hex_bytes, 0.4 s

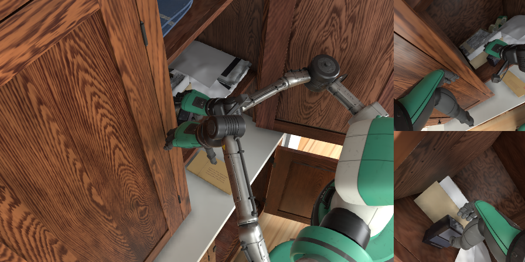R -97 1015 803, -30 87 39, -84 -44 32, 56, tips 15 11 125, 21 82 126, 4 82 125, -12 83 122, -27 85 109. L -54 835 538, 0 100 0, 82 0 -57, 96, tips 15 12 123, 21 -106 124, 4 -106 125, -13 -107 122, -28 -104 102. Camera 1423, -5 81 58, 100 6 0

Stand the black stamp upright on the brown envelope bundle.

8407819538008008006AB800800800800800800800800800800800800800800800800800800800800800000800800800800800800800800800800800800800800800
